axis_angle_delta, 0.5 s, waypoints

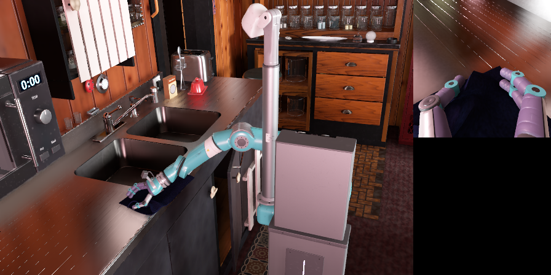R -222 640 935, -57 69 -45, 67 71 24, 50, tips 0 -32 122, 10 32 123, -10 32 123. Camera -1278 -195 1839, 81 38 -45, 40 -91 -7

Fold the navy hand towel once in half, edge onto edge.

position: -0.1 0.0 -0.1; gripper: 3.3; thumb: 0.0 1.0 -0.2; index: 0.0 -0.9 -0.1; middle: 0.0 -0.9 -0.1
